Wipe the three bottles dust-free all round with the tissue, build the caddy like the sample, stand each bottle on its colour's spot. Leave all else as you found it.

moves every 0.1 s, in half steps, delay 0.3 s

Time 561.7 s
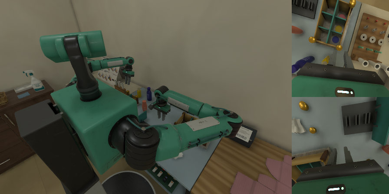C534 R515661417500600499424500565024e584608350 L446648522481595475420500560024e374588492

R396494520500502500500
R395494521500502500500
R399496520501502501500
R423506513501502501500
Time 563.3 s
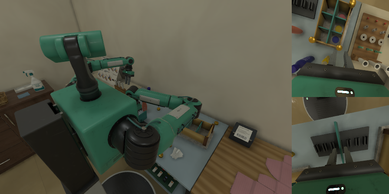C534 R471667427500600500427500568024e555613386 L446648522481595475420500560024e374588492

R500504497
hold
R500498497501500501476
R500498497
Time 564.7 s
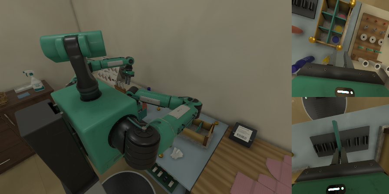C534 R472664427500600501427499569005e556612386 L446648522481595475420500560024e374588492

R608488479500546500500
R608490479500546500500
R605490479499546499500e558502422
R605490479499546499500
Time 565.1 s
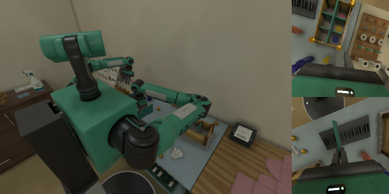C534 R485653425500600501442499581005e566607378 L446648522481595475420500560024e374588492

R606490480500546500500
R608490479500546500500
R606490478500544500500
R606490478500544500500
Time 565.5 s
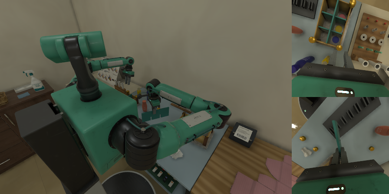C534 R508651421500600500474500597005e579606360 L446648522481595475420500560024e374589492

R608490479500546500500
R608490479500546497500
R606490480500546497500
R605490479500546500500
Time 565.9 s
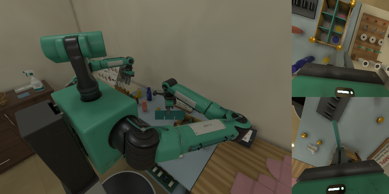C534 R532649417499600500508500600005e588605341 L446648522481595475420500560024e374589492

R601490480500542500500
R588492482500538500500
R562500487501528499500
R534510492501514499500
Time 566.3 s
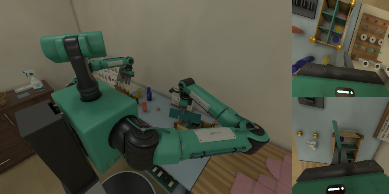C534 R556647413500600500543500590005e592603326 L446648522481595475420500560024e374589492

R514514495500506500500
R504512499
R499506499
R499502499
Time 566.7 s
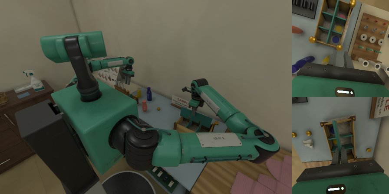C534 R570648410500600501561500579005e593603319 L446648522481595475420500560024e374589492

hold
hold
hold
hold
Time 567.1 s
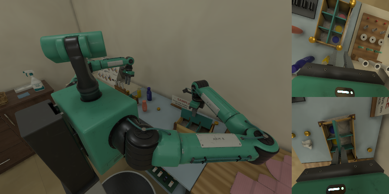C534 R571650410500600500562500579005e593604319 L446648522481595475420500560024e374589492

hold
R497498497
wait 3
R499506499499500499500
R499516499497500497500
R499518499
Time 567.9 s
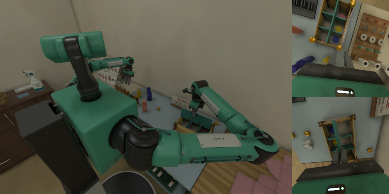C534 R571650410500600500562500579005e593604319 L446648522481595475420500560024e374589492

R499516499
R500514497
R500512497
R500506497
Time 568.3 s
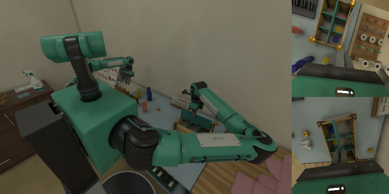C534 R571653411501600499562500579005e592605320 L446648522481595475420500560024e374589492

hold
hold
R500524497
R500548497
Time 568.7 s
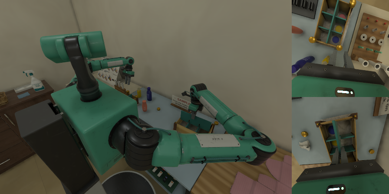C534 R571656411501600499562500579005e592606320 L446648522481595475420500560024e374589492

R500544497
R500526497
R500514497
hold
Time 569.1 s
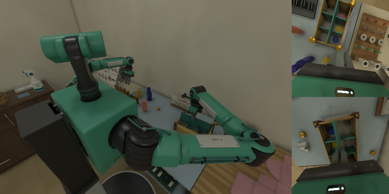C534 R571661411501600499562500579005e592608320 L446648522481595475420500560024e374589492

hold
R500508497
R500502497
R499502499
